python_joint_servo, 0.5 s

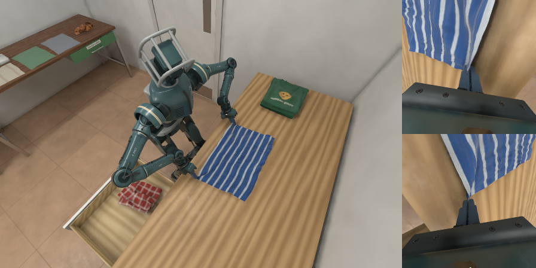R joints 69 74 -108 142 22 -67 -3, 345 -252 833, 52 0 -85, 85 -1 52, 2. L joints 55 72 -93 141 22 -69 -7, 351 248 827, 52 0 -85, -85 0 -52, 2. Torso joints 378. Base. Camera 646 -567 1902, -34 46 -82, 83 55 -4
right.servo_j([1.207, 1.291, -1.882, 2.480, 0.386, -1.169, -0.054])
right.gripper.move(0.002)
left.servo_j([0.962, 1.264, -1.623, 2.452, 0.390, -1.207, -0.129])
left.gripper.move(0.002)
torso.move(0.378)
base.move(0.000, 0.000, 0.000)

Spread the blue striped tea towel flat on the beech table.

right.servo_j([1.196, 1.294, -1.887, 2.490, 0.376, -1.177, -0.048])
right.gripper.move(0.000)
left.servo_j([0.951, 1.269, -1.628, 2.461, 0.376, -1.209, -0.123])
left.gripper.move(0.000)
